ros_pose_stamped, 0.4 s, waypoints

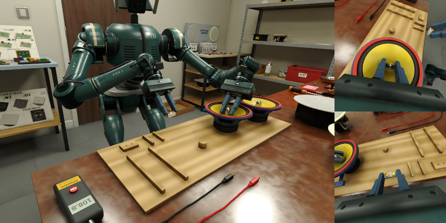R 505 -51 81, 73 13 -67, 18 -98 0, 33. L 584 144 77, 25 -65 -72, -94 -34 -2, 25. Base. Camera 1054 -372 332, -81 46 -37, 48 88 4
right_pose: {position: {x: 0.5049, y: -0.0506, z: 0.0809}, orientation: {x: -0.911, y: -0.082, z: -0.402, w: 0.034}}
right_gripper: {position: 0.0328}
left_pose: {position: {x: 0.5843, y: 0.1445, z: 0.0773}, orientation: {x: 0.756, y: -0.536, z: 0.313, w: 0.206}}
left_gripper: {position: 0.0249}
base: {forward: 0.0000, left: 0.0000, turn_left: 0.000}

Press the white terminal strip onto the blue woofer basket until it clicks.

right_pose: {position: {x: 0.4769, y: 0.0474, z: 0.0934}, orientation: {x: -0.913, y: -0.082, z: -0.399, w: 0.033}}
right_gripper: {position: 0.0229}
left_pose: {position: {x: 0.5824, y: 0.1415, z: 0.0526}, orientation: {x: 0.763, y: -0.538, z: 0.292, w: 0.207}}
left_gripper: {position: 0.0152}
base: {forward: 0.0002, left: 0.0002, turn_left: 0.000}
